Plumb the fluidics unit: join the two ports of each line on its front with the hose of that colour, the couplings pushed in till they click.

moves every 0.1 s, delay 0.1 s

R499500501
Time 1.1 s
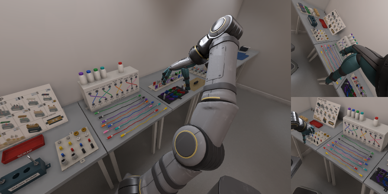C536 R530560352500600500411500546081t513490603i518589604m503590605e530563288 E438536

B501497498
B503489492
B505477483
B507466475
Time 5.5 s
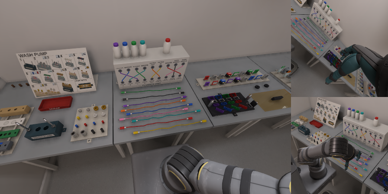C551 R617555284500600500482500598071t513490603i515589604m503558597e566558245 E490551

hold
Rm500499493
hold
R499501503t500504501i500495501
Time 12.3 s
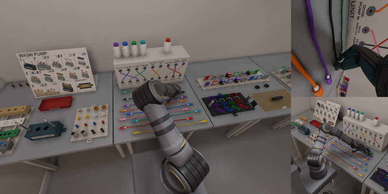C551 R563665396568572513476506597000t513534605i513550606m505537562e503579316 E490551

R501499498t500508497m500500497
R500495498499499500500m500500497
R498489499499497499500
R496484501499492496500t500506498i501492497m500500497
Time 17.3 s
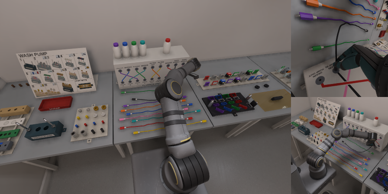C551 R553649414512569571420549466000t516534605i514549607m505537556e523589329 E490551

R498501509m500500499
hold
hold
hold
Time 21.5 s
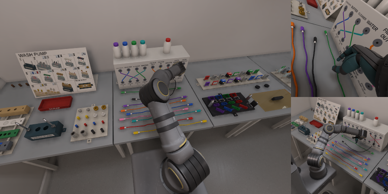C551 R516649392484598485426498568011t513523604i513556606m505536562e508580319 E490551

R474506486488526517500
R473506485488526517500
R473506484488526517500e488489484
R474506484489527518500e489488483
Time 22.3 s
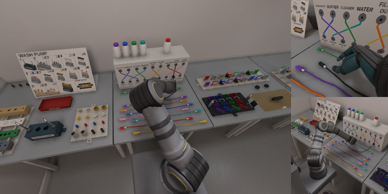C551 R496653382435575488483501599011t513523604i513556606m505536562e502572309 E490551

R493515495496519514500
R496515498497514510500
R497512499499508506500
R497509500499504503500
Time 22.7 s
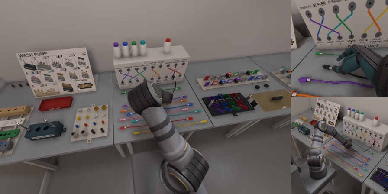C551 R492658380421561502507506600011t513523604i513556606m505536562e500572308 E490551

R497505500
R498502501
hold
hold
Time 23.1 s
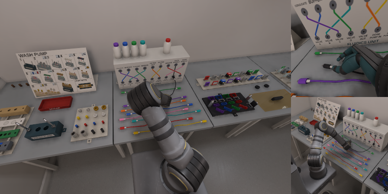C551 R491660380420559504510507599011t513523604i513556606m505536562e500574309 E490551

R500500500
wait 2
R497501499
R493503499500501500500
R488506499500502500500
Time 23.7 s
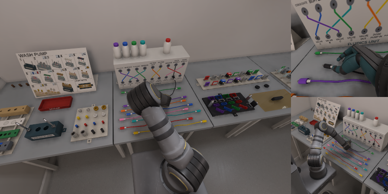C551 R490660380420559504510507599011t513523604i513556606m505536562e500574309 E490551

R485509499
R487512499
R491513499
R496511500e494510502
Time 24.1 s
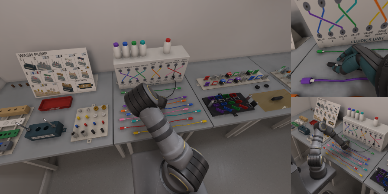C551 R485664380420560505512507599011t513523604i513556606m505536562e498575308 E490551

R498506501
R499503501
hold
hold
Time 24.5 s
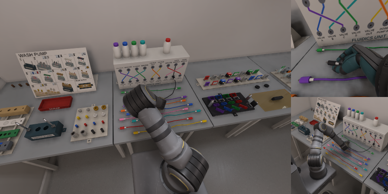C551 R485665380420559506512507599010t513523604i513555605m505537562e496577309 E490551

hold
Rt500504500i500495500
hold
Ri500495500
Rt500503500i500494500
Rt500503500i500494500
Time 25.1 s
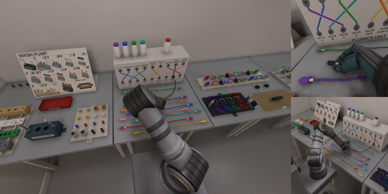C551 R484665380420559506512507599005t513526604i513551606m505537562e496577309 E490551

Rt500500501i500498499
Rt500504499i501494498m500500499
Rt500507498i501492497m500500497
R501499499
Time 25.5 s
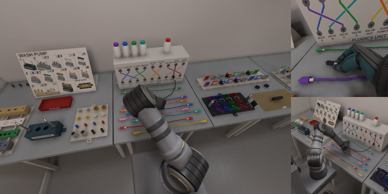C551 R484666380420559506512507599001t513528605i514546605m505537562e496577309 E490551

R502496500m500500497
R505491500500502500500m500500497
R510484502500504501500t501504499i501496499
R519478504500509500500t500503499i500497499m500500498
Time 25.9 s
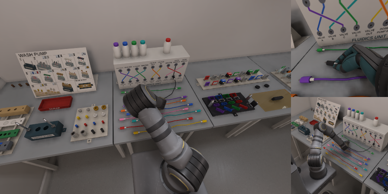C551 R485665380420560506512507599000t513529604i514545605m505537558e497576308 E490551

R529472506499514500500e510476487
R539468508498520500500e512473482
R548465511498525501500e515471480
R554465513498529501500e517471478
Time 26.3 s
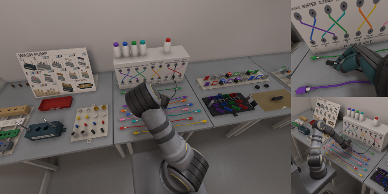C551 R493656382421560517527508596000t512528604i514545605m505537557e500569304 E490551

R556464513498531500500e519472477
R556465513498531500500e518475478
R557466514498531501500e517479480
R557468515498531501500t501505499i501496499e515485484
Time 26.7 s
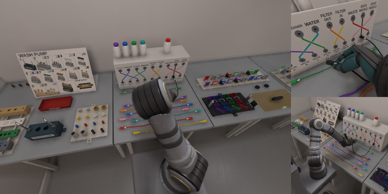C551 R512644387432560542558510581000t512528604i514545605m505537557e506559297 E490551

R558469515498531501500t501506499i501495499e512489488
R558470515498531501500i501494498m500500499e508493492
R558471515498531502500t500507498
R554473518499532502500i501493497m500501498
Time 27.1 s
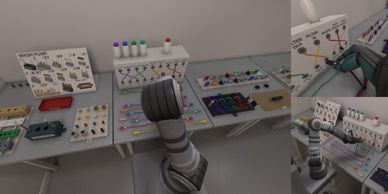C551 R533633393450560562583513554000t513529604i514545606m505537556e511555292 E490551

R547477521499532501500i501493498
R535483524499530501500
R521490527499526501500
R510496525500520501500
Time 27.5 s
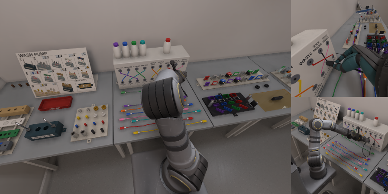C551 R550625400475561575597516519000t513529604i514545606m505538554e510556295 E490551

R503500522500514501500
R499501516500508500500
R499501510500504500500i501494498
Rt501506499
